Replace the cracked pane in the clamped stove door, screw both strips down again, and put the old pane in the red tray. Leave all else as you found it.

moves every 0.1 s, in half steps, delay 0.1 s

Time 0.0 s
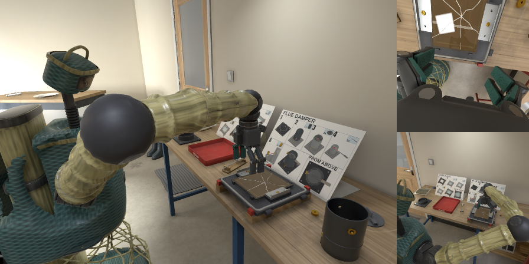C519 R542598430500600500530500405112e468528336

hold
R499496502
R499490502e500490500
R500480500e500480500
R499470502e500470500
R499462502e500464500
R499454502e499458502
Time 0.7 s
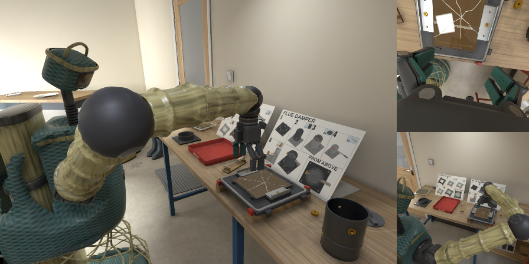C519 R542594429500600500530500405112e468524336

R500450500e499456502
R499452502e499456502
R499456502e500458500
R499460502e500460500
R500460500e500460500
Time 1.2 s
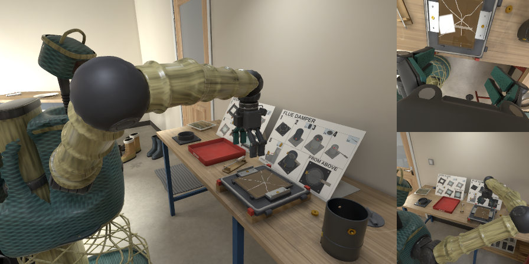C519 R542582430500600500530500405112e468512336

R500460500e500460500
R499458502e500460500
R499460502e500460500
R499462502e500460500
R500460500e500460500
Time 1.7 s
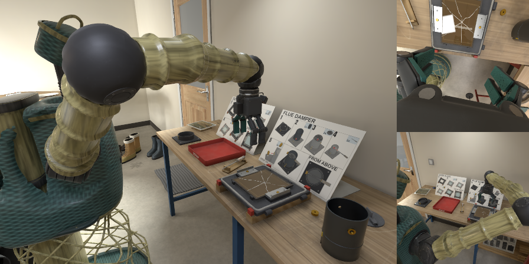C519 R542571430500600500530500405112e468502336

R500458500e500460500
R499460502e500460500
R499460502e500460500
R499460502e500460500
R499460502e500460500
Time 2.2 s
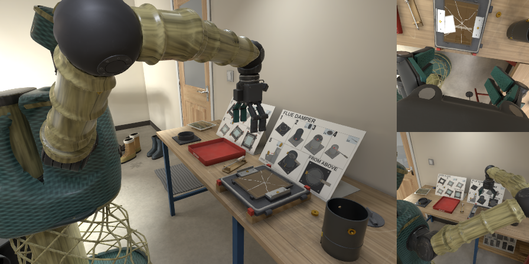C519 R542560430500600500530500405112e468491336

R499460502e500460500
R500460500e500460500
R500460500e500460500
R499460502e500460500
R499458502e500460500
